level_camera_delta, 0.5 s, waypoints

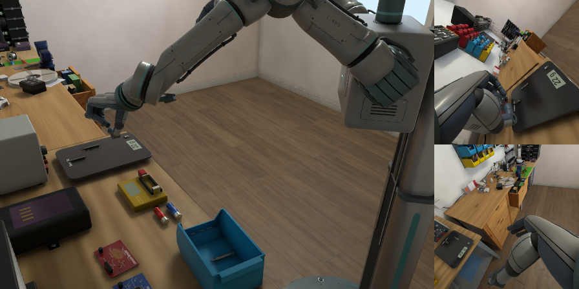R -33 245 1157, -32 73 -61, -63 31 71, 93, tips 15 -10 122, 21 103 119, 4 105 123, -13 105 119, -28 101 98. L -273 415 827, -37 93 1, 67 28 -69, 4, tips 17 -31 104, 18 -65 105, 6 -36 87, -8 -32 78, -18 -32 70. Camera 1407, 0 48 88, 100 0 0

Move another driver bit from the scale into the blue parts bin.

R500500500500500500500 L424555584495491481501t500500500i500500500m499499500r499501499l500500500
